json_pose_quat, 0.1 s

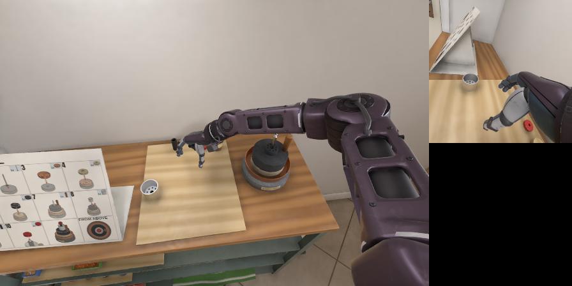R 527 16 152, -20 25 -95, 64 77 7, 69, tips 13 -1 105, 20 80 105, 6 80 106, -8 34 56, -18 33 49. Base. Camera 130 -12 665, 66 -8 -75, -13 -99 0
{"arm": {"position": [0.527, 0.016, 0.152], "rotation": [0.135, -0.332, -0.930, -0.084], "gripper": 0.069, "thumb": [0.013, -0.001, 0.105], "index": [0.020, 0.080, 0.105], "middle": [0.006, 0.080, 0.106], "ring": [-0.008, 0.034, 0.056], "little": [-0.018, 0.033, 0.049]}, "base": [0.000, 0.000, 0.000]}

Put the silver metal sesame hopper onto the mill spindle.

{"arm": {"position": [0.525, 0.070, 0.132], "rotation": [0.156, -0.336, -0.924, -0.091], "index": [0.020, 0.080, 0.106], "little": [-0.018, 0.034, 0.049]}}
